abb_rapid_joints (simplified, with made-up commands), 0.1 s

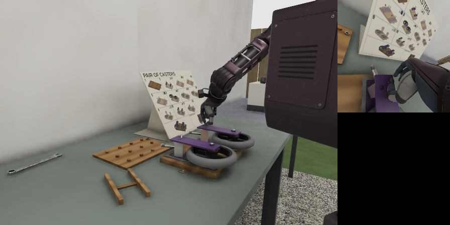R joints 110 21 -131 114 54 -64 118, 500 -51 80, -1 -1 -100, 98 -17 0, 12, tips 14 22 91, 14 56 92, 5 36 59, -8 35 51, -18 33 46. Torso joints 641. Base. Camera -223 436 307, 89 -41 -21, -41 -91 1
MoveAbsJ [109.9,20.6,-131.0,114.1,53.7,-63.6,117.6], v10, fine, tool0;
g_MoveTo 11.7;
Set_thumb [14.5,21.9,90.8];
Set_index [14.3,55.9,91.7];
Set_middle [5.2,36.5,58.7];
Set_ring [-8.3,34.7,50.7];
Set_little [-17.9,33.2,45.9];
Set_torso [641.2];
Set_base [0.0,0.0,0.0];

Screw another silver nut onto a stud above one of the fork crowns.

MoveAbsJ [105.6,32.0,-126.1,114.5,47.6,-48.1,86.0], v500, fine, tool0;
g_MoveTo 11.4;
Set_thumb [14.4,22.3,90.6];
Set_index [13.9,55.7,91.2];
Set_middle [5.2,36.6,61.3];
Set_ring [-8.4,34.9,52.6];
Set_little [-17.9,33.4,47.1];
Set_torso [642.1];
Set_base [-0.1,0.0,0.0];
